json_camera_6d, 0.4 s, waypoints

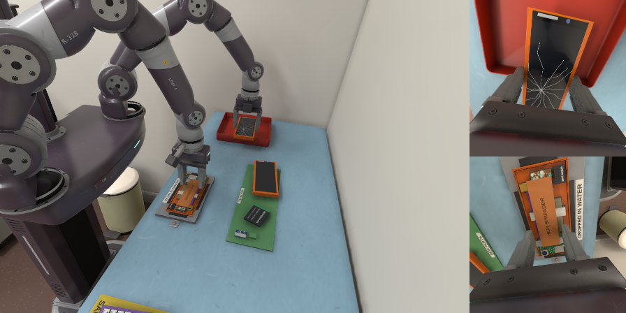R -126 73 740, -7 81 58, -98 -17 13, 47. L 46 -122 995, -7 82 57, 99 15 -9, 77. Base. Camera 540, 7 -82 -57
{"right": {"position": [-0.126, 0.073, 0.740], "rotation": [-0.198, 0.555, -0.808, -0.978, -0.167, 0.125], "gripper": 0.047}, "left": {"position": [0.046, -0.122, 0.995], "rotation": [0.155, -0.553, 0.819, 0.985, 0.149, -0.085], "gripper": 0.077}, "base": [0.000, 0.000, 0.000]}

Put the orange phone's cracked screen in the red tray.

{"right": {"position": [-0.126, 0.073, 0.740], "rotation": [-0.199, 0.558, -0.806, -0.978, -0.167, 0.126], "gripper": 0.047}, "left": {"position": [0.082, -0.154, 1.056], "rotation": [0.141, -0.560, 0.816, 0.987, 0.139, -0.075], "gripper": 0.067}, "base": [0.000, 0.000, 0.000]}
